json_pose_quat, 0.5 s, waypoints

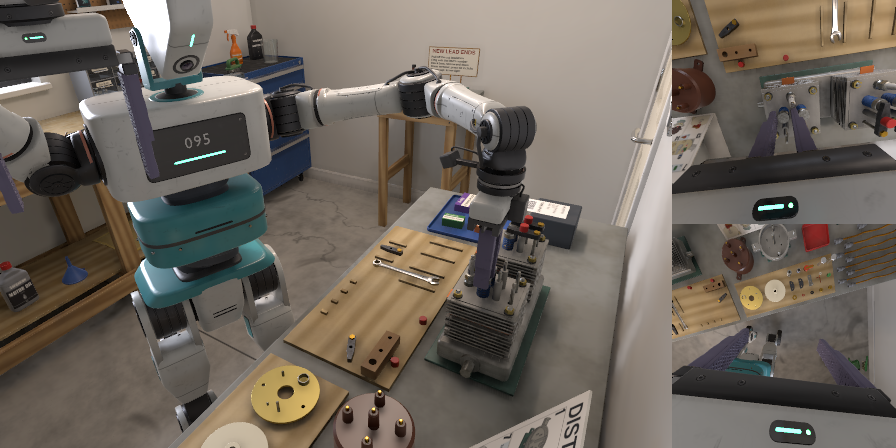R 420 -200 461, 0 0 -100, 0 -100 0, 128. L 576 326 187, 0 0 -100, -41 91 0, 26. Base. Camera 953 -206 652, -73 46 -50, 55 83 -5
{"right": {"position": [0.420, -0.200, 0.461], "rotation": [0.001, -1.000, 0.001, -0.001], "gripper": 0.128}, "left": {"position": [0.576, 0.326, 0.187], "rotation": [0.001, -0.209, 0.978, -0.002], "gripper": 0.026}, "base": [0.000, 0.000, 0.000]}

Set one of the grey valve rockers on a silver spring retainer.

{"right": {"position": [0.420, -0.200, 0.460]}, "left": {"position": [0.534, 0.337, 0.252], "rotation": [0.000, -0.210, 0.978, -0.001]}}
